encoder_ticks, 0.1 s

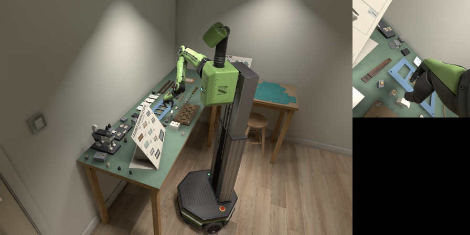R joints -64 100 135 -68 119, 284 -390 129, -10 -14 -99, 89 -46 -2, 18, tips 15 23 124, 15 70 126, 7 43 74, -10 40 66. Torso joints 799. Base. Camera 512 1123 1072, -16 -81 -57, -98 18 2
1316,3180,3581,1276,3397,18,15,23,124,15,70,126,7,43,74,-10,40,66,799,0,0,2048

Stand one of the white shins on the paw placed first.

1329,3160,3590,1262,3372,18,15,23,124,15,71,125,7,43,73,-10,40,66,771,0,0,2048
